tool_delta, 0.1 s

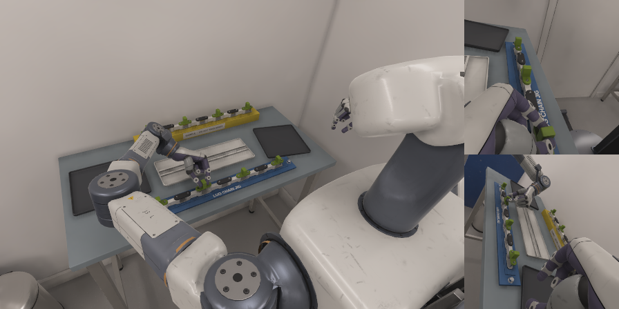R 421 511 742, -26 97 0, -97 -26 1, 15, tips 15 26 124, 15 67 125, 6 44 74, -10 40 66, -21 39 59. L -45 652 579, 39 65 -65, -85 -2 -52, 2, tips 16 -34 124, 16 -58 125, 7 -45 62, -10 -43 56, -22 -42 51. Base. Camera 712, 5 67 74, 100 -8 0

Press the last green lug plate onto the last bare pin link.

R500500500500500500499t500499500i500500500m500500500r500500500l500500500 L496500504500500500498t501487496i502513495m500500500r500500500l501500500 B500500500
